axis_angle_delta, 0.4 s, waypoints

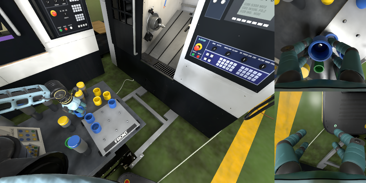R 87 -234 509, 0 0 -100, 0 100 0, 63, tips 19 -40 131, 19 40 131, -19 40 131, -19 -40 131. L 357 455 940, 15 3 -99, 14 -99 -1, 33, tips 19 24 130, 19 -25 131, -19 -27 131, -19 27 131. Base. Head 17 49. Camera 126 25 1508, 63 19 -75, 30 -96 0

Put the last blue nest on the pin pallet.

right position: 0.0 0.0 0.0; rotation: -0.81 -0.59 0.07 0.1; gripper: 6.3; thumb: 0.0 0.1 0.0; index: 0.0 0.0 0.0; middle: 0.0 0.0 0.0; ring: 0.0 0.0 0.0
left position: 2.4 -12.9 -0.7; rotation: -0.02 0.06 -1.00 13.9; gripper: 1.8; thumb: 0.0 -1.2 -0.3; index: 0.0 2.1 -0.7; middle: 0.0 2.2 -0.7; ring: 0.0 -2.2 -0.7
base: 0.0 0.0 0.0
